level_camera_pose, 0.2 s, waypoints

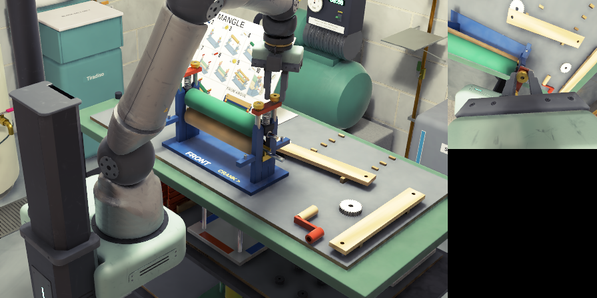R 135 662 1424, 0 100 1, 96 0 -28, 25. Base. Camera 904, 1 50 87, 100 -2 0
R534666606500600501596500472025 B500500500

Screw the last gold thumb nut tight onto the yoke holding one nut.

R534666606500600500573500432000
